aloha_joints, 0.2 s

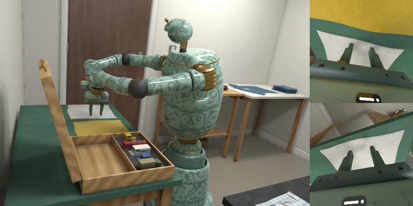R joints 102 49 -99 86 -109 89 -83, 576 -274 37, -1 16 -99, -100 -5 0, 48. L joints 91 2 -84 68 -131 99 -52, 560 -57 29, 0 -15 -99, 100 6 -1, 44. Torso joints 211. Base. Camera 698 1203 464, -34 -90 -26, -94 32 12
[1.595, 0.033, -1.472, 1.185, -2.281, 1.725, -0.899, 0.40, 1.778, 0.850, -1.720, 1.505, -1.903, 1.545, -1.445, 0.43, 0.211, 0.000, 0.000, 0.000]

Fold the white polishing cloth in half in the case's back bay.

[1.570, 0.023, -1.480, 1.140, -2.285, 1.688, -0.917, 0.40, 1.747, 0.833, -1.719, 1.475, -1.908, 1.511, -1.444, 0.44, 0.211, 0.000, 0.000, 0.000]
